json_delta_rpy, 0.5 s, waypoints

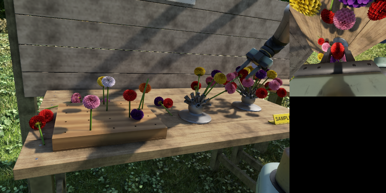R 276 -515 208, 52 31 -80, -85 30 -44, 41. Base. Camera 205 537 349, 49 -82 -30, -84 -53 8

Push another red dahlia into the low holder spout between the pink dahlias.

{"arm": {"position": {"x": 34.8, "y": 35.5, "z": -65.2}, "rotation": {"roll": 2.1, "pitch": 3.2, "yaw": -6.2}, "grip": 0.35}}
